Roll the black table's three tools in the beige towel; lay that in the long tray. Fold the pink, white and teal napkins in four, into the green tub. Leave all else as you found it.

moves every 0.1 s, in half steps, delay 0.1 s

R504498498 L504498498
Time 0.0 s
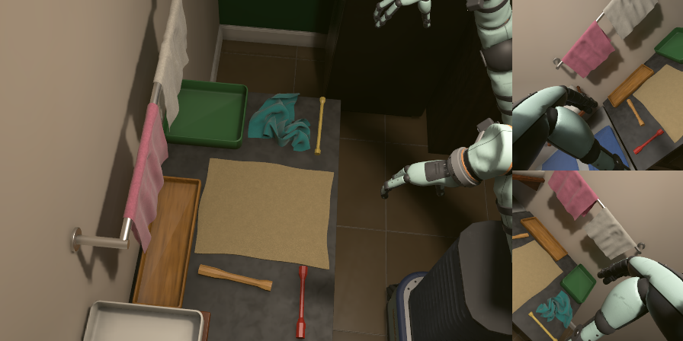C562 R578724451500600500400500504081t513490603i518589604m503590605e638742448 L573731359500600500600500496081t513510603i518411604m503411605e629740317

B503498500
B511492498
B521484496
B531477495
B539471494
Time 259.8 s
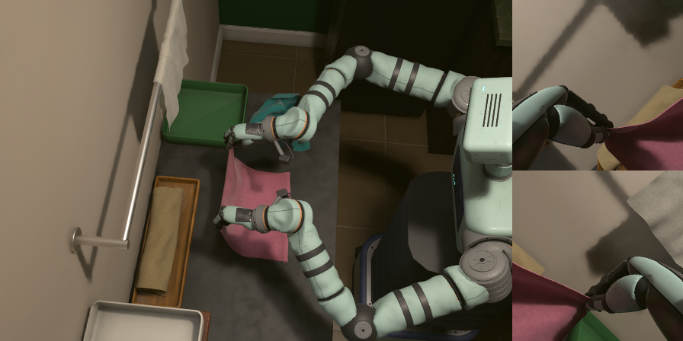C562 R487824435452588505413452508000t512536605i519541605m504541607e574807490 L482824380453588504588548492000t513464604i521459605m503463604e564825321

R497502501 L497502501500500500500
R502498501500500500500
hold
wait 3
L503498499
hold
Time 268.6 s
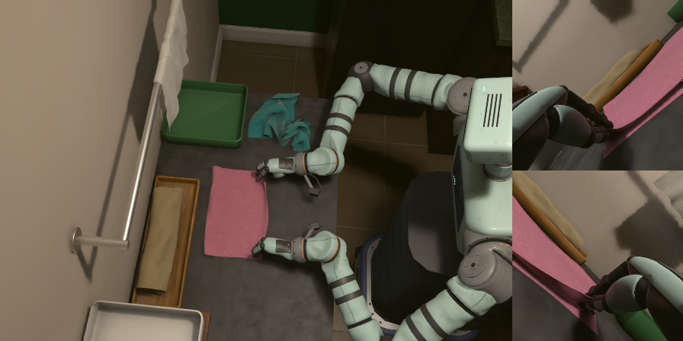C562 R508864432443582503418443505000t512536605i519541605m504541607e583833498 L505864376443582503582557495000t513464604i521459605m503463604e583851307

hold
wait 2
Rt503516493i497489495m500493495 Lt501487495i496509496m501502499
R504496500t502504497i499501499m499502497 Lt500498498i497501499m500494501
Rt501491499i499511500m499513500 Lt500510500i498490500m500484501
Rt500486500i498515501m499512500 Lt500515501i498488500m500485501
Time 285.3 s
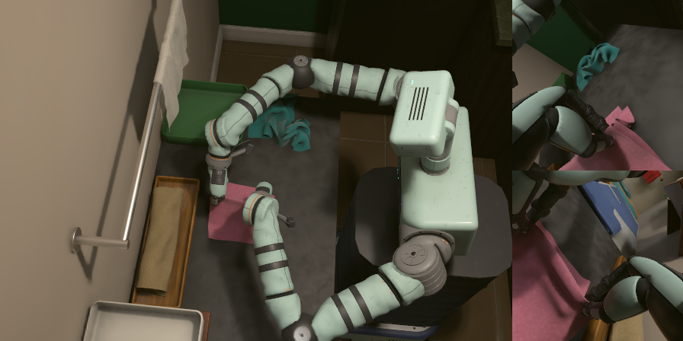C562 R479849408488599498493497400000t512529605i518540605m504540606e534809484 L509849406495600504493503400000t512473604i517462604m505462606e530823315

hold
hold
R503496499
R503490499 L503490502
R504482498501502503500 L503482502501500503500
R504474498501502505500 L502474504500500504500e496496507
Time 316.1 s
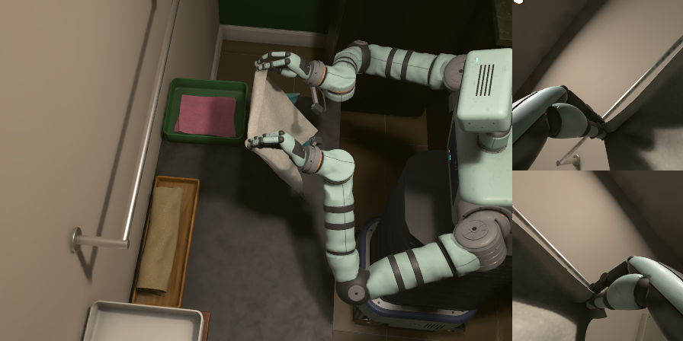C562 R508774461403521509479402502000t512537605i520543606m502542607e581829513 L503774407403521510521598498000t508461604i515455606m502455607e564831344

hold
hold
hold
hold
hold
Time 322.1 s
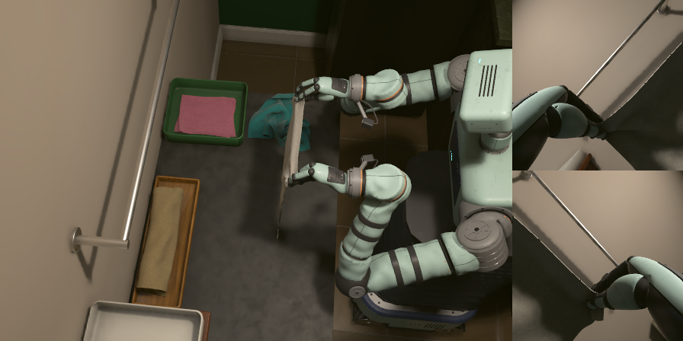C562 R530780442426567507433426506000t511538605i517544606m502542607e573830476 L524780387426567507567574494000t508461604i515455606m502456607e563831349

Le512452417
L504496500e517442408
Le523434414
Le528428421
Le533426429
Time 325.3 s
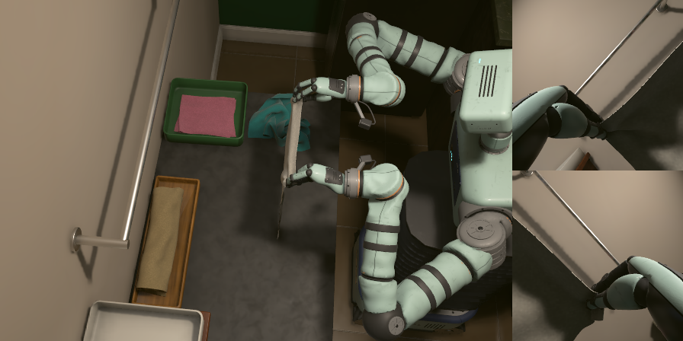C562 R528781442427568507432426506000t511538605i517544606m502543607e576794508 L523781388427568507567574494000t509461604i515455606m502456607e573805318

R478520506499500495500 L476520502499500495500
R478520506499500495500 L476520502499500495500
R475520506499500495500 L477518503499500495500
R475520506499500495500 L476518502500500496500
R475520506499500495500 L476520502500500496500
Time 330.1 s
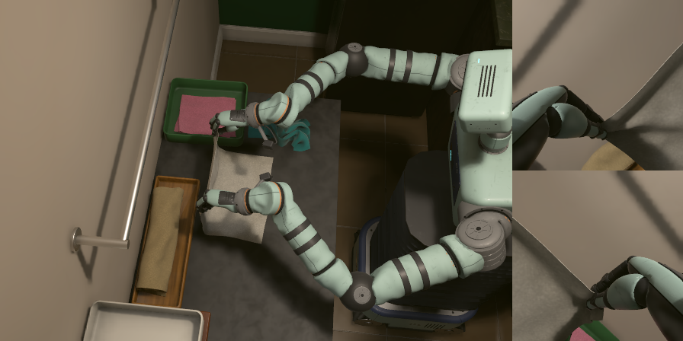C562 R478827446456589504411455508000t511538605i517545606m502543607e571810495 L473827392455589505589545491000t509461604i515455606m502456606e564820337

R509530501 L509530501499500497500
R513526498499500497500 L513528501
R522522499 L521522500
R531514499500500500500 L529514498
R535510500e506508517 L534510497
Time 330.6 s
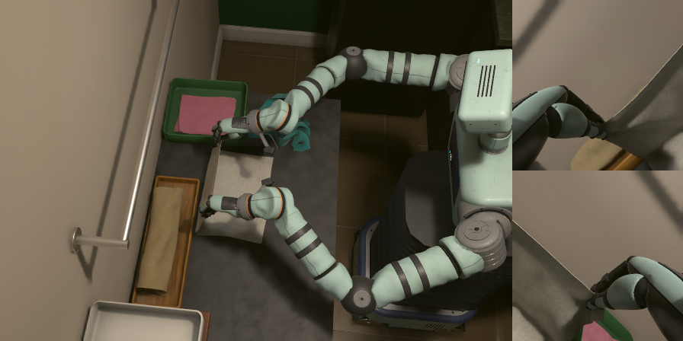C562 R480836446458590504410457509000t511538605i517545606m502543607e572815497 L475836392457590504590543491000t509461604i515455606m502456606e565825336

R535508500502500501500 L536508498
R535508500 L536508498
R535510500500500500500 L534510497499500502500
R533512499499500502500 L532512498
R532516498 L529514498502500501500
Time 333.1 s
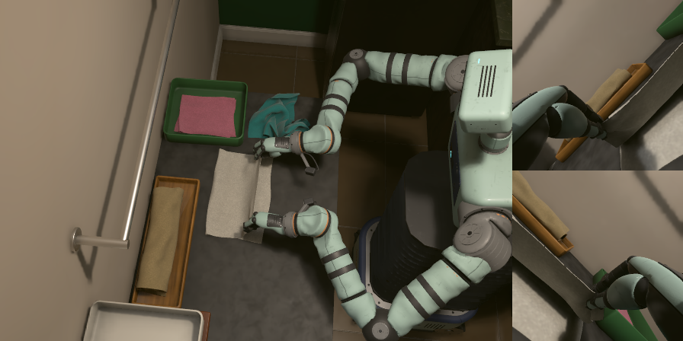C562 R507855444450586505414450509000t511538605i517545606m502543607e580832509 L501855390450586505586550491000t509461604i515455606m502456606e579842321

R514510499500502504500 L507510500500502504500
R514512499500502504500 L507512500501502505500
R513512501501504505500e504510498 L507512500501502505500e507504495
R512514500501502505500 L506514501500502504500
R510516499501500505500 L507514500500500504500
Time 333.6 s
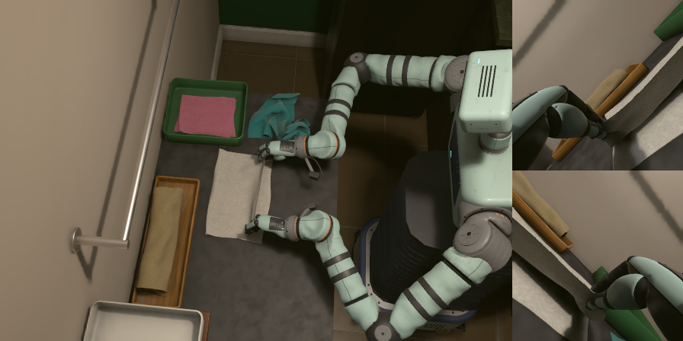C562 R510859444447584507416446510000t511538605i517545606m502543607e581836509 L502859391447584507584554490000t509461604i515455606m502456606e582844320

R509514501500500504500 L507514500500500504500
R506510501500500504500 L507512500500500504500
R504508500 L504508500501500503500
R503506502 L504504500501500503500
hold
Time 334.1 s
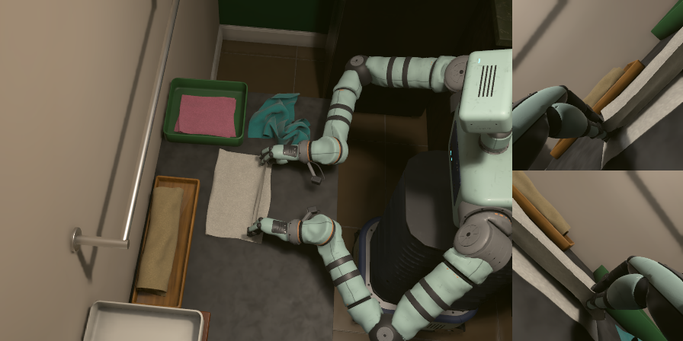C562 R511863444443582507419443510000t511538605i517545606m502543607e582839508 L503863390444582507582557490000t509461604i515455606m502456606e584846320

hold
hold
Rt504517493i500489495m502493495 Lt506484494i502515494m501507496
Rt502504498i500498498m501501498 Lt505497499i502505498m501499498
Rt502490500i500508499m501511498 Lt504511500i501492499m501490499
R504496500t501486500i499513500m501512499 Lt503514500i499490499m501489499
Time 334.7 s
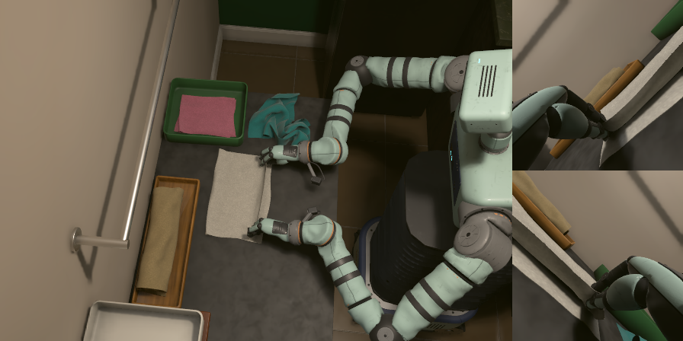C562 R511864444443582507419443510000t512538605i519545606m502544607e582839509 L503864390443582507581557490000t511461605i519456606m503456606e584847320

Rt501482499i499511499m502512498 Lt503518499i499486499m501488500
R503496499t500489500i500506500m501506500 Li500491500m500494500
Rt500495500 Lt500506500i500496500m500498500
L502496501
Rt500498500 L502496501t499503501i500501500
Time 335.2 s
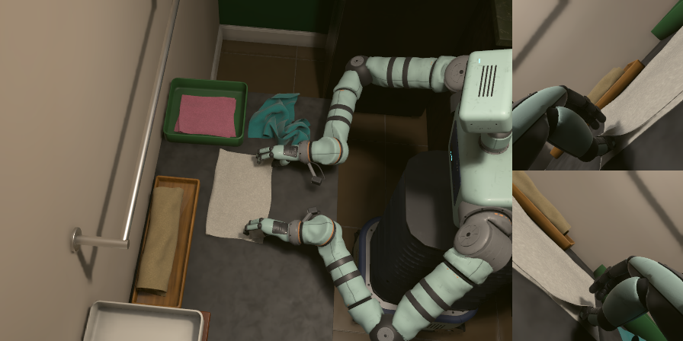C562 R511863444443582507419443510021t513523604i518557605m504557605e582839509 L503864390443582507581557490022t513477603i518442605m503443605e584847320

R502496501t500497500 Lt499503501
L503496499
R504494500 L504494500t499503501
hold
L504494500
R504494500t500501500
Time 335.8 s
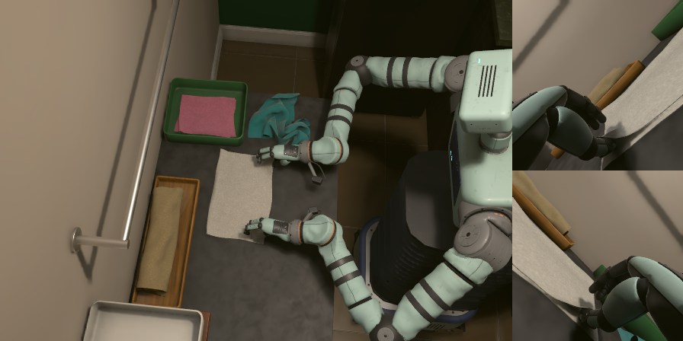C562 R512863444443582507418443510023t512521604i518557605m504557605e583839509 L504863390443582507581557490023t512478605i518443605m503443605e584847319

hold
L504494500t500499500
R503496502
R504494500
hold
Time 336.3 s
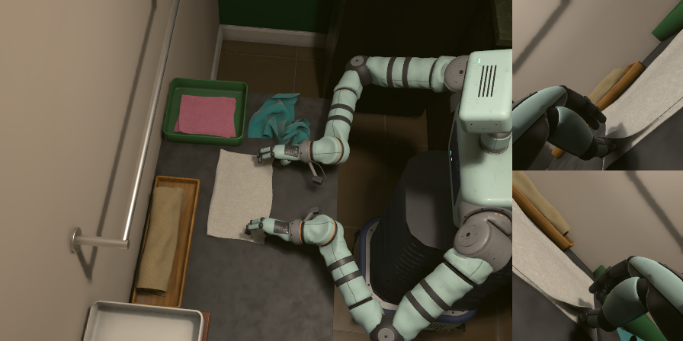C562 R512863444443582507418443510023t513522604i518557605m504557605e583839509 L504862390443582507581557490023t512479605i518443605m503443605e585847319

hold
hold
R509496501t500494500i500506500m500506500 L509496501t500505499i500495500m500495500
R516496500t500491500i500509500m500509500 L517494498499500497500t500509499i500491500m500491500
R523494500499500497500e502500504 L524492495t500508500
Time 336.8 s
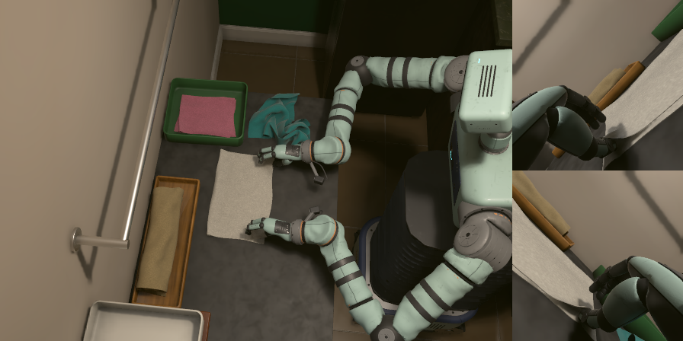C562 R513862444443582507418443510028t512520604i518560605m504560605e583839509 L505862390443582507581557490027t512480604i518441605m503441605e585847319

R528490500500500496500i500504500 L526490495500502496500
R528486500500496493500 L526486495500504493500
R523482500499494490500 L522482494499506490500
R520476502500492488500 L517476494497510489500
R514472504500490488500 L515472495497512489500
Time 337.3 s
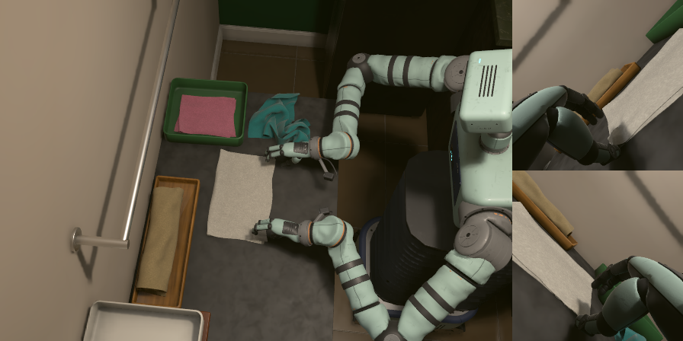C562 R520859443449586505415448508040t512513604i518566605m504566605e584839511 L511859388449586509585552486040t512487605i518434605m503434605e587844315

R511470504499490490500 L511470497496510491500
R510468503498490492500e495470516 L508468498498508492500e491462488
R506472501500492493500 L505470499500506493500
R503474502501494494500 L504474498500506493500
R503480502500496496500 L502480497499506495500
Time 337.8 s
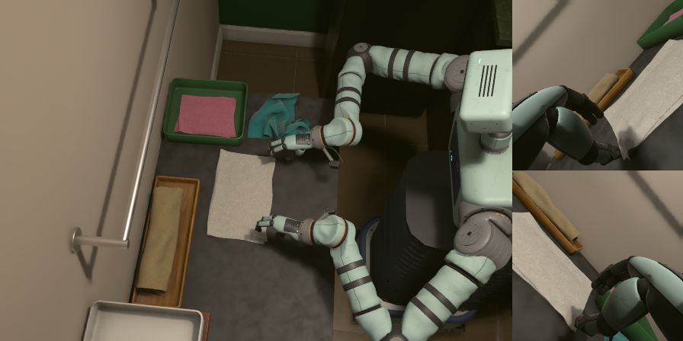C562 R522852444456590501410456500040t513513604i518566605m504566605e583833515 L514853388457590511587544478040t512487605i518434605m503434605e585835311

R503486502499498497500 L501484498
R501490503
hold
hold
hold
R503494495501492498500 L508494502499506497500
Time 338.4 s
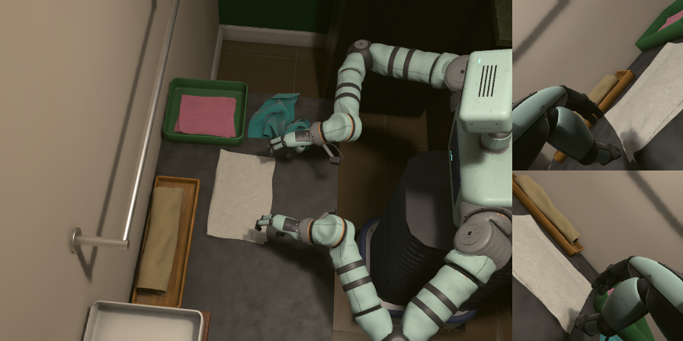C562 R522850444458591500409458499040t513513604i518566605m504566605e583831516 L513850387459590511587543476040t512487605i518434605m503434605e585832310

R501490487502484497500 L514490504498514496500
R500486479503478495500 L520486502496522495500
R498484476504474493500 L521484503494526494500
R497482473504470493500 L523482504494528494500
R497484473504470493500 L525484505495528493500
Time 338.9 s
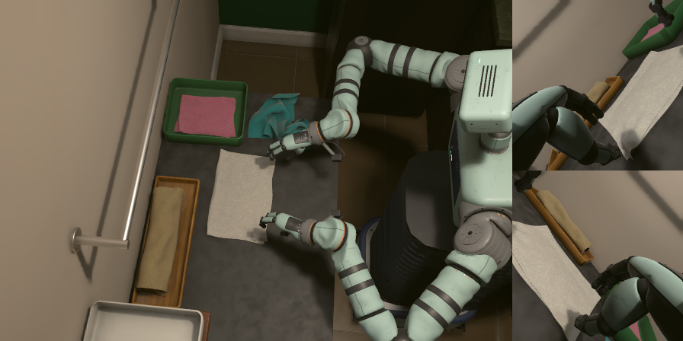C562 R521848440462592496409462484040t513513604i518566605m504566605e582826517 L517848388464592514584538462040t512487605i518434605m503434605e586826307

R498486476505470491500 L524486507495528493500
R498488476505470491500e492472498 L523486509495528493500
R496488475504470493500 L522488506493528491500
R497488473504470493500 L524490507493528491500
R497490473504470493500 L523490509494528494500
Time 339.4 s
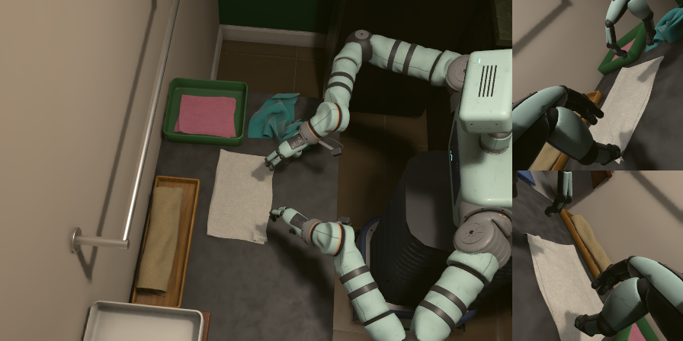C562 R520846432471595491415470456040t513513604i518566605m504566605e580819516 L523846389475595517573530439040t512487605i518434605m503434605e588817303

R496490475504470493500 L523490509494528494500
R496492475504472493500 L523494509495528493500
R496494475506472494500 L523494511494530494500
R497496473506470497500 L523496511493530496500
R497496473506472497500 L522496513492530498500
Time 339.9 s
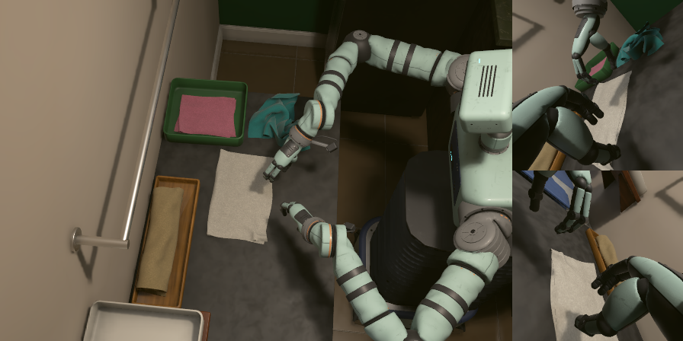C562 R519844424480597489429478433040t513513604i518566605m504566605e577815511 L529844392485597517555523420040t512487605i518434605m503434605e587813303

R497496473506472497500 L522498513491530499500
R496496475507472500500 L522498513491530499500
R496498475507472500500 L524498514491530499500
R496498475508472498500 L523498516494530499500
R495498474508472498500 L523498516494528499500
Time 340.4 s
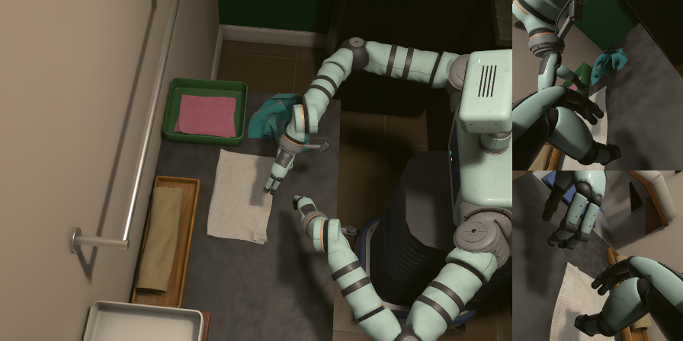C562 R518844416485599491450485415040t513513604i518566605m504566605e573813503 L535844395490599513530515406040t512487605i518434605m503434605e584813306

R495498474508472498500 L523498516491528499500
R496498475507472500500 L522498518491530499500
R496500475505474499500 L523500520491530499500
R497500477505476499500 L522500518491526499500
R498498480505478499500 L519500516494522499500
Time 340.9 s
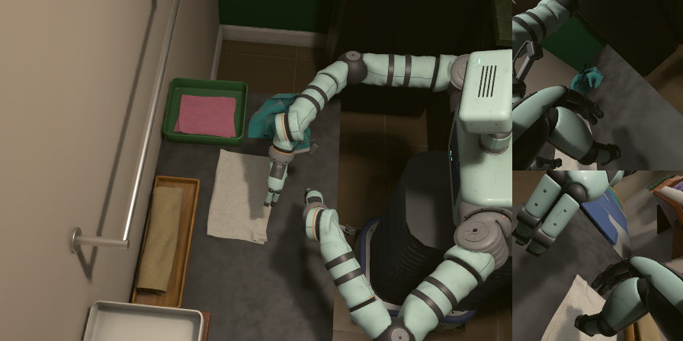C562 R516845409489599495474493404040t513513604i518566605m504566605e570813490 L541845399494600507502508400040t512487605i518434605m503434605e579814311

R499498486505484499500 L515498511496518500500
R501500491503490499500 L511498509497512501500
R502498497502494501500 L506498506498506499500
hold
hold
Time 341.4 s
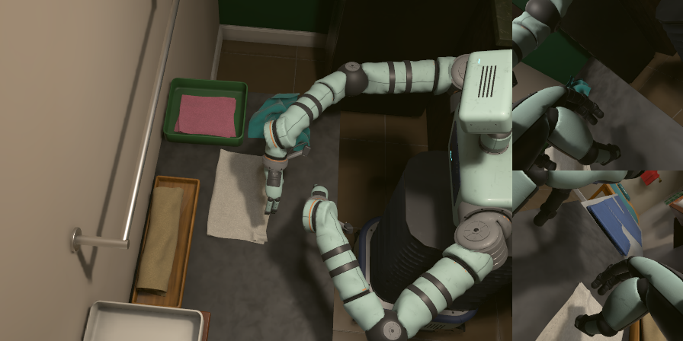C562 R515846405491600498488497401040t513513604i518566605m504566605e569813481 L544846401495600504488504401040t512487605i518434605m503434605e576815314

L503496502
hold
hold
B503499500
B513495500
B526490500
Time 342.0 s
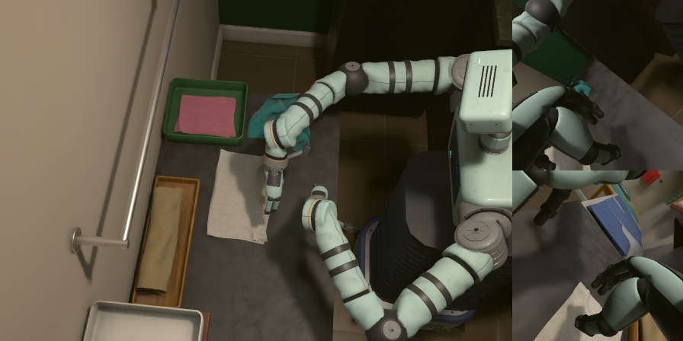C562 R514845405491600498488497401040t513513604i518566605m504566605e569813482 L544845402495600505488504401040t512487605i518434605m503434605e575815315

B538485500
B546482500
B549481501
B548482501
B542484500
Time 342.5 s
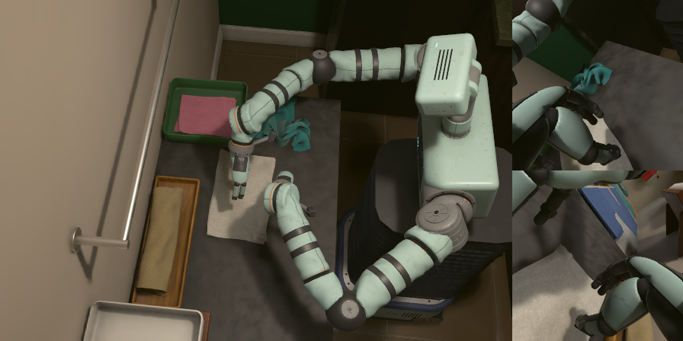C562 R491846417491600498488497401040t513513604i518566605m504566605e549813491 L520846413496600504488504401040t512487605i518434605m503434605e555815325

B532487500
B519492500
hold
hold
hold
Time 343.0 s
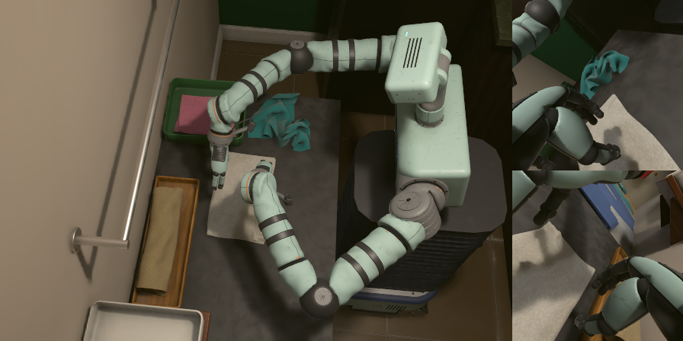C562 R480846423491600498488497401040t513513604i518566605m504566605e535812499 L510846419496600504488504401040t512487605i518434605m503434605e542814331

hold
hold
hold
hold
hold
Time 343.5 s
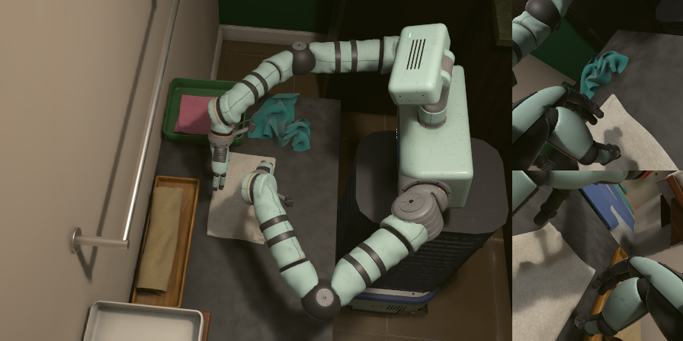C562 R480846422491600498488497401040t513513604i518566605m504566605e535813498 L510846419496600504488504401040t512487605i518434605m503434605e542815332

hold
hold
R502504501 L501504503
R502510501 L500510500
R502514501 L500514500501500498500
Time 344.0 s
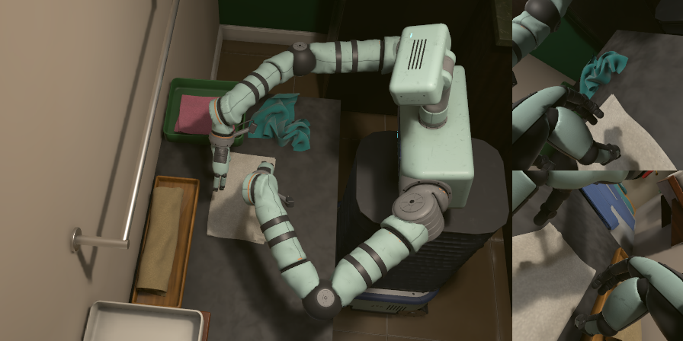C562 R481847422491600498488497401040t513513604i518566605m504566605e535813498 L510847419496600504488504401040t512487605i518434605m503434605e542815332

R503518499501500498500 L500518500
R503520499 L500522500501500498500
R502522501 L499522497501500498500
R502522501 L501520498501500498500
R503520502503500499500 L502520501501500498500
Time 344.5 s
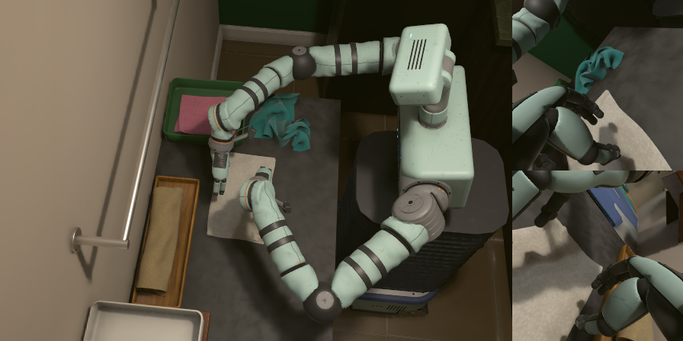C562 R480853422492600498488497401040t513513604i518566605m504566605e536816497 L509853418498600506488505401040t512487605i518434605m503434605e543819331

R503520502 L502522501501500498500
R504522500 L502522501
R503522502 L502522501
R503520502 L502520501500500500500
R503520502 L502520501
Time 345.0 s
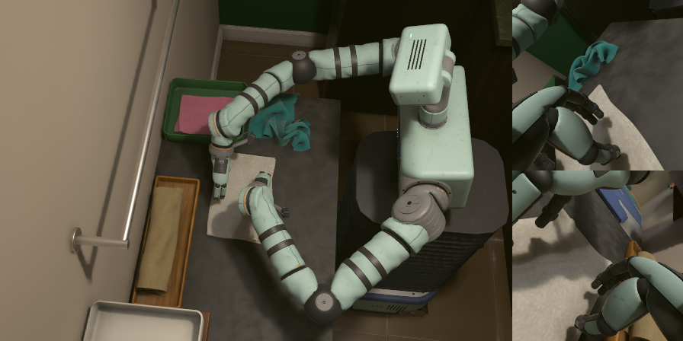C562 R480860422492600500488499401040t513513604i518566605m504566605e536820496 L509860418499600506488506401040t512487605i518434605m503434605e543823331

R503520502 L502522501
R502518501 L503520502
R502514501 L503514502
R503510502 L502510501
R503506502 L502508501
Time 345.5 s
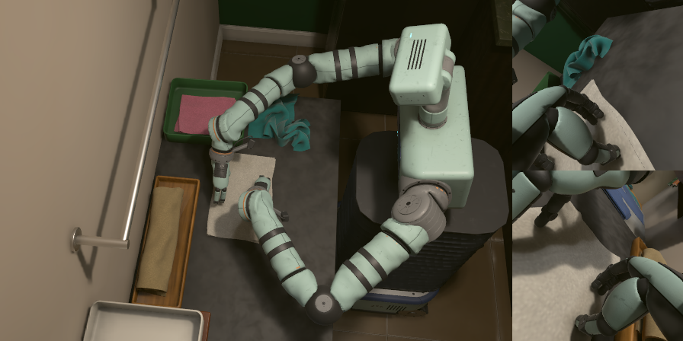C562 R480865421492600500488499401040t513513604i518566605m504566605e537823495 L509865418499600507488506401040t512487605i518434605m503434605e544826332

hold
R501502503 Lt501500500
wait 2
Rt501502501i500497500m500497500 L501506503t501497500i500502500m500503500
Rt501505500i500495500m500495500 Lt501495500i500505500m500505500
Rm500495500 Lm500505500
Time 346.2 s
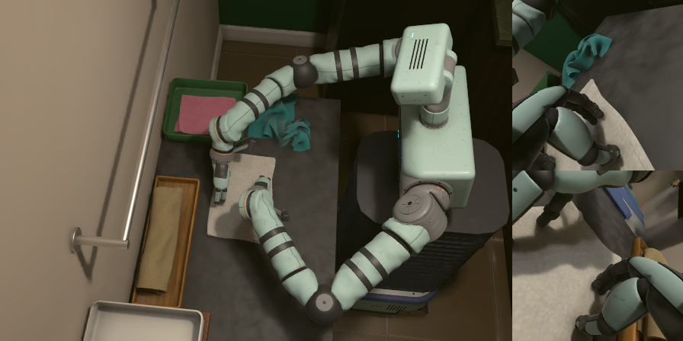C562 R481866421492600500488499401040t512513604i518565605m504565605e537823495 L509865418498600506488505401040t512487604i518435605m503435605e544826332

Rt501505500i500495500m500495500 Li500504500m500505500
Rt501505500i500495500m500495500 Li500504500m500505500
Ri500495500m500495500 Li500504500m500505500
Rt500505500i500495500m500495500 Lt501500500i500504500m500505500
Ri500495500m500495500 L502506504501500498500i500504500m500505500
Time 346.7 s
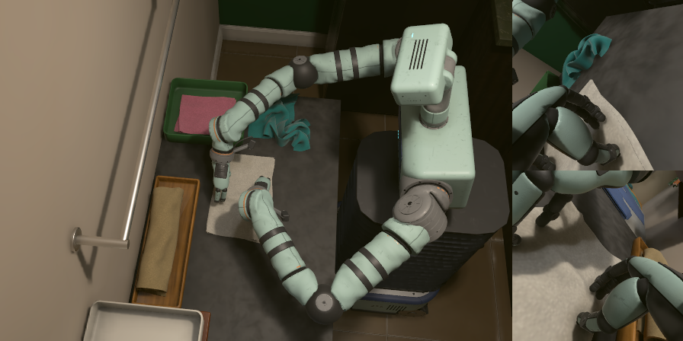C562 R481865421492600500488499401028t512517604i518559605m504557605e537823495 L509865418498600505488505401032t512486604i518442605m504443605e544826332

R501504503t500505500i500495500m500495500 Li500504500m500505500
Rt501505500i500495500m500495500 L502506501500500500500t500499500i500504500m500505500
Rt501505500i500494500m500495500 Li500504500m500505500
Rt501506500i500494500m500495500 Li500504500m500505500
Rt501506500i500494500m500494500 Li500504500m500505500
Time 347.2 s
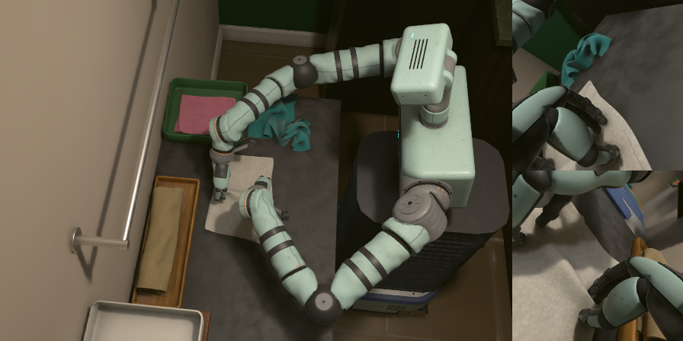C562 R481865421492600499488498401017t512522605i518553606m504550606e537823495 L509865418498600504488504401026t512487604i518447605m504450605e544826332

Rt500506500i500493500m500494500 Li500504500m500505500
Rt500506500i500493500m500494500 L501506503i500505500m500505500
Rt500506500i500492499m500494500 Li500505500m500505500
Rt500507499i500498499m500494499 Li500505500m500506500
Rt500504499i500497499m500498499 Li500505500
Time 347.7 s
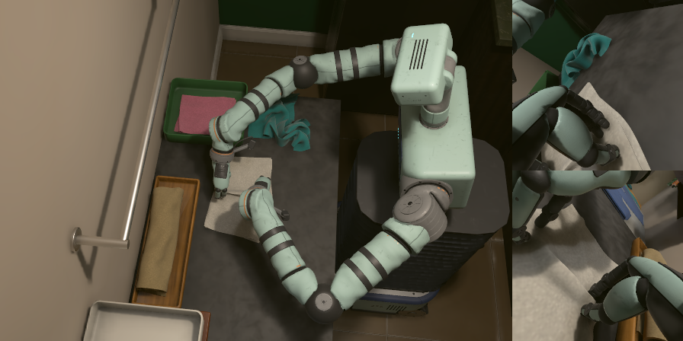C562 R481865421492600499488498401004t512528605i518545606m504543606e537823495 L509865418498600505488504401019t512487604i518454605m504457606e544826332

Rt501511497i499491497m500495497 Li500505499
Rt502517494i499488495m500493496 Li500505498
Rt502521492i499487494m501492496 Lt501492500i500503499m500502499
Lt501485498i499504498m500504497
Lt502479497i499508497m501506497
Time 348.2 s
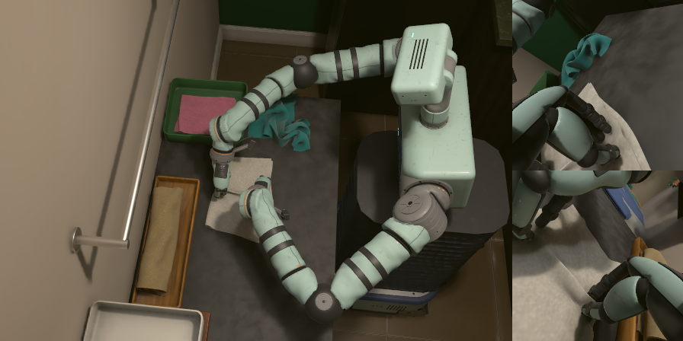C562 R481865421492600499488499401000t512529605i517542605m503541606e537823495 L509865418498600505488504401013t512487604i518461604m503461606e544826332

Rt503520493 Lt502481496i499508496m501505497
Lt502487497i499507497
Lt502490498i499506497
hold
hold
L502500501t502490497i499507496
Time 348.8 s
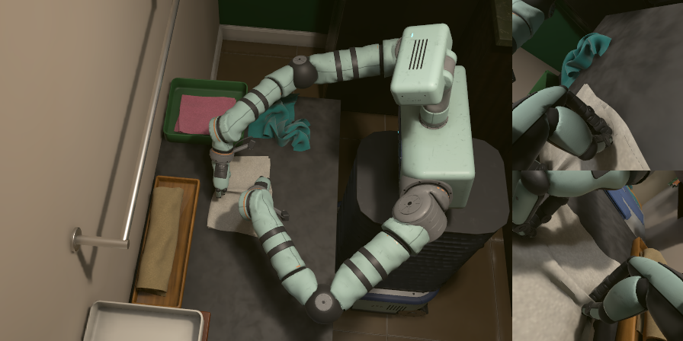C562 R480865421492600499488499401000t512529605i515541605m506541606e537823495 L509866418498600505488505401000t512472603i517465603m505466603e544827332

L502496501498500499500
L501490503
L501486503
L502484501
L502486501
L501490503499500502500
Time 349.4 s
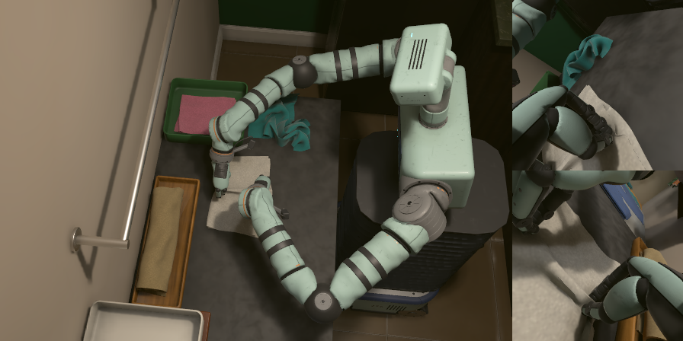C562 R480865421492600499488499401000t512529605i515541605m506541606e537823495 L509863418499600504488504401000t512471603i518465603m505466603e543825332

L501494503
L502496501i499503498m499498499
hold
Lt501499500i499499501m499496501
Lt501504501i500498501m500496502
